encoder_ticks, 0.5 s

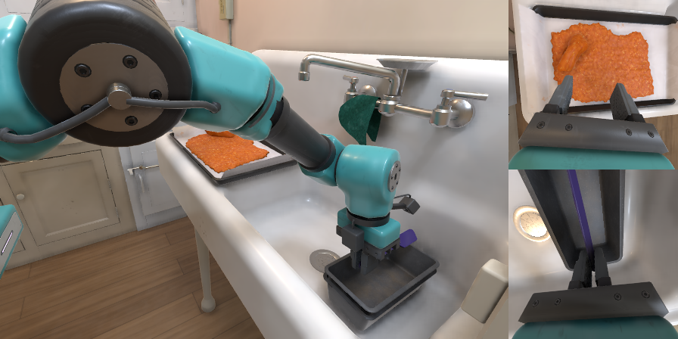R joints 1 61 67 -34 52 14, 805 -314 829, 8 -12 -99, 8 -99 12, 9. L joints 5 25 113 -57 9 -143, 681 347 1018, 59 -10 -80, -11 -99 4, 62. Camera 445 -546 1203, 41 80 -44, 89 -45 1
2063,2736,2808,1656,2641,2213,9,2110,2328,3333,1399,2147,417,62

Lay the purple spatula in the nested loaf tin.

2079,2770,2828,1628,2596,2245,4,2110,2328,3332,1399,2148,417,62
